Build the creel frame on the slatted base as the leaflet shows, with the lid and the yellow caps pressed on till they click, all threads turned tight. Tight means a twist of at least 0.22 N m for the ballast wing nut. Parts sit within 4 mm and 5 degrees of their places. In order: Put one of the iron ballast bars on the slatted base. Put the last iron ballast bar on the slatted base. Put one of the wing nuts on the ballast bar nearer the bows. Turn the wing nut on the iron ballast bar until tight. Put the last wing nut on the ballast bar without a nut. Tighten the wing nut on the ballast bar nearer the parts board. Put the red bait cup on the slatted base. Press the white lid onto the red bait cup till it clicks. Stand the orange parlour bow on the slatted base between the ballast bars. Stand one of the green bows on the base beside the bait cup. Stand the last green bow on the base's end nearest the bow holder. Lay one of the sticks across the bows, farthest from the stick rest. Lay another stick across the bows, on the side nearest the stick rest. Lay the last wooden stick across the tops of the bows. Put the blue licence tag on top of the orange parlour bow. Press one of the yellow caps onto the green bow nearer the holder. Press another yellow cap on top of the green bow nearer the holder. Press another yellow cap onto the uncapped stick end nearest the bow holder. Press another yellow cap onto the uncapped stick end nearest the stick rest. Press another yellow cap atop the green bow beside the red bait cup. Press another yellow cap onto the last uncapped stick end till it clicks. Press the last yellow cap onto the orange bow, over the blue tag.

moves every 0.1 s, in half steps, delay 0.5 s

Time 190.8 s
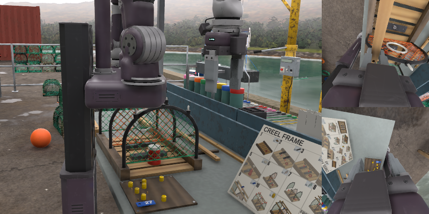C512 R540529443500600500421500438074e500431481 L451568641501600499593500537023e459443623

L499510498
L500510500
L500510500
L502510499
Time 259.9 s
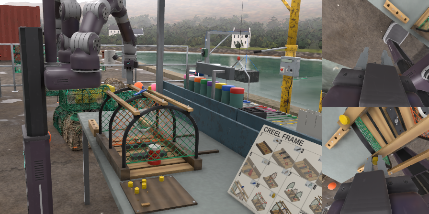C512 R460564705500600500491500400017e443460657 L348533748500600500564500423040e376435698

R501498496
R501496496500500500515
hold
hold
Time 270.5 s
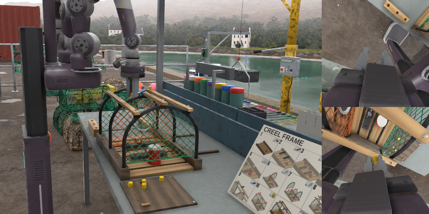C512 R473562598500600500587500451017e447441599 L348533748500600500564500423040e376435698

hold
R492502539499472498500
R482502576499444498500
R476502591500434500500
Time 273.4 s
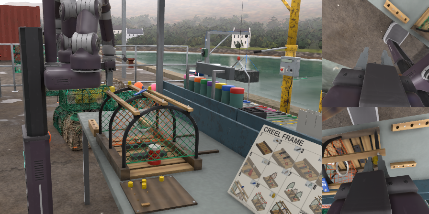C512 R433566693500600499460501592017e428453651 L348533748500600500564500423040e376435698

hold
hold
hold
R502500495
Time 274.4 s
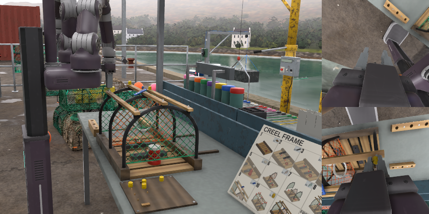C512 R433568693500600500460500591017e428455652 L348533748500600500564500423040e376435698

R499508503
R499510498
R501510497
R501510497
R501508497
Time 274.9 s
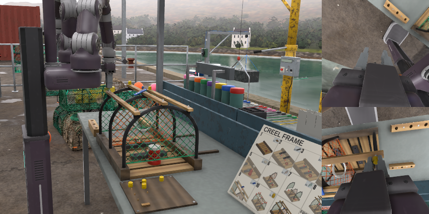C512 R432568694499600500459500591017e428455652 L348533748500600500564500423040e376435698

hold
hold
hold
R502506499
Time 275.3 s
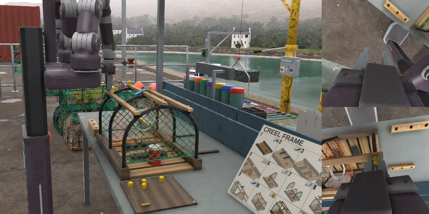C512 R432571694499600500459500591017e428457654 L348533748500600500564500423040e376435698

R502514499499502498500
R502516499
R503520497
R502522495
R504520494
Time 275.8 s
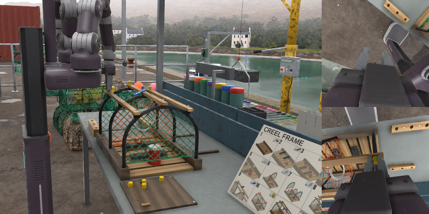C512 R432572694499600500459500591017e428457654 L348533748500600500564500423040e376435698

R505512496498500501500
R505506496
R505502496
R503498497500500500515
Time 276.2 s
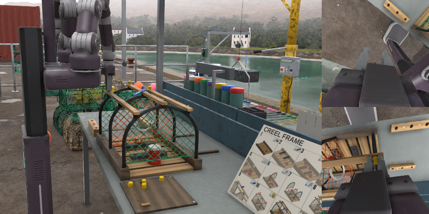C512 R432572695500600500460500591017e428458655 L348533748500600500564500423040e376435698

hold
hold
hold
hold
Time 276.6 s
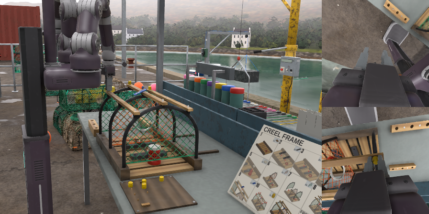C512 R432572695500600500460500591017e428458655 L348533748500600500564500423040e376435698

hold
hold
hold
hold
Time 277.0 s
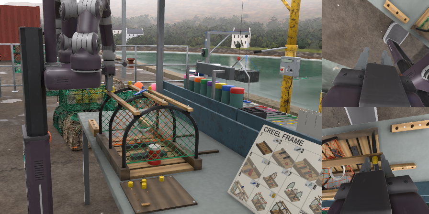C512 R432572694500600500460500591032e428458655 L348533748500600500564500423040e376435698

R501480497
R504460494500500500504
R517448475500504500500
R531446449500510500500
R547456422500518500500
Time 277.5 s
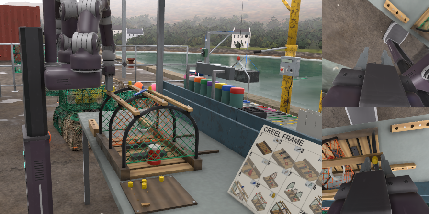C512 R432572694500600500460500591032e428458655 L348533748500600500564500423040e376435698

R560470403498524501500
R565480395498528501500
R567482394498528501500
R564486391497528499500
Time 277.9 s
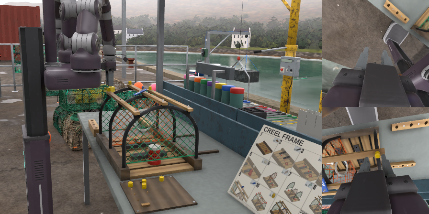C512 R434564691500600500462500592036e429453650 L348533748500600500564500423040e376435698

R561492390497528499500
R561496388497530499500
R561498388497530499500
R558498387497528499500
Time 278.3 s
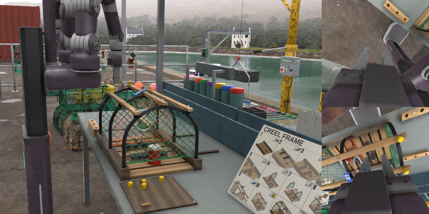C512 R447557671499600501478499598036e434444635 L348533748500600500564500423040e376435698

R556500385497528499500e519488457 Le500502500
R550500383497528497500
R546500382497528497500
R539500381496528499500
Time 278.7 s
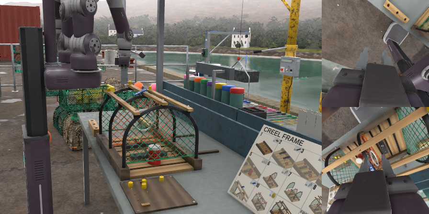C512 R460556648499600501500499600036e438440621 L348533748500600500564500423040e376435698

R536500377496528499500
R531500377497528499500
R529500376497528499500
R527500376496528499500
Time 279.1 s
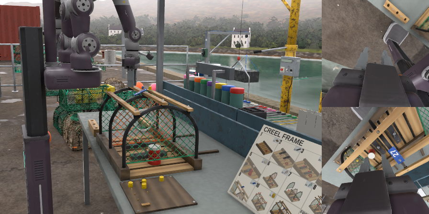C512 R471556624499600501520499598036e441437611 L348532748500600500564500423040e376435698

R527502376496528499500
R529504376496528499500
R528512378496528499500
R525532383496528499500
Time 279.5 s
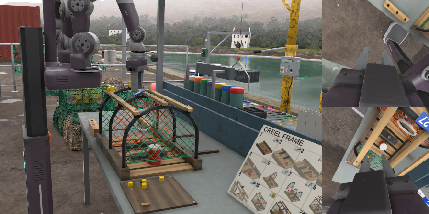C512 R478556599499600502540498592036e444438601 L348533748500600500564500423040e376435698

R521558395496528501500
R517586420496528501500
R513606445496528499500
R506616468497528499500
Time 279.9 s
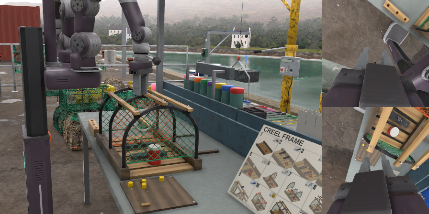C512 R484556573500600502558499582036e450440590 L348532748500600500564500423040e376435698

R502620482497528499500
R501622489497528499500
R501624491497528499500
R501624489497524499500
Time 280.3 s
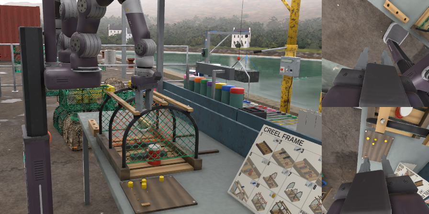C512 R488570554499600501573500568036e460450575 L348532747500600500564500423040e376435698

R499622490497520499500
R499610492497516497500
R500594494497510497500
R501570496
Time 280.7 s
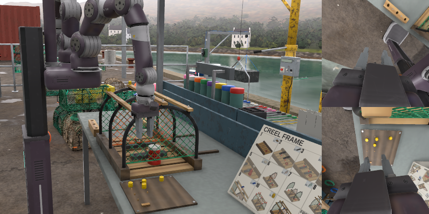C512 R489596550499600501586500552036e471470563 L348532748500600500564500423040e376435698

R499548498499502498500
R498526501
hold
hold
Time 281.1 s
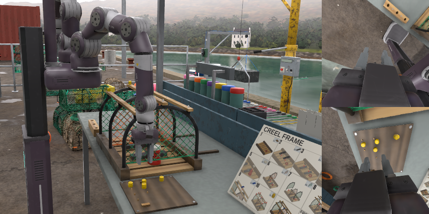C512 R489621547499600500592500539036e478493557 L348532747500600500564500423040e376435698

R500498500
R500502500
R501518497
R501536497500502500500
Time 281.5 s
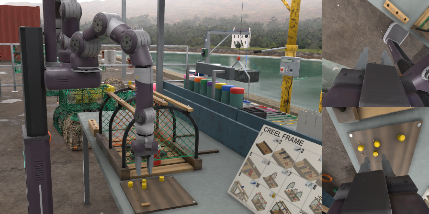C512 R489630547500600500592500538036e479504555 L348532747500600500564500423040e376435698

R501546497
R499548498
R498538501
R498524501
R500510500
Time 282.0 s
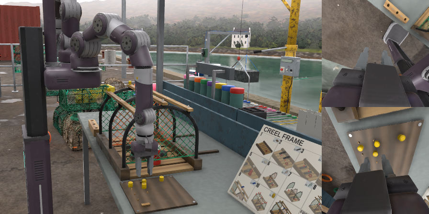C512 R489631547500600500592500538036e479506555 L348532748500600500564500423040e376435698

R500502500498500501464
R501500502
R501498502500500500500
hold
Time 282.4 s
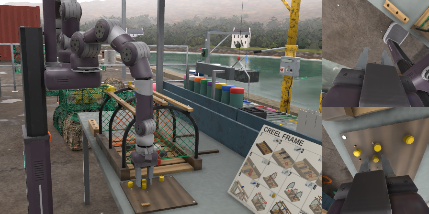C512 R489641546500600500593500537036e479515555 L348532747500600500564500423040e376435698

hold
hold
hold
hold
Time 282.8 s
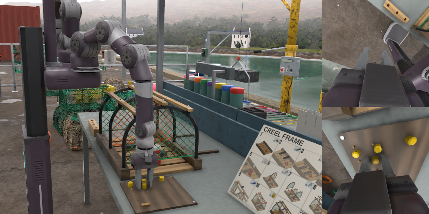C512 R489643546500600500593501537036e479517555 L348532747500600500564500423040e376435698

hold
hold
hold
hold
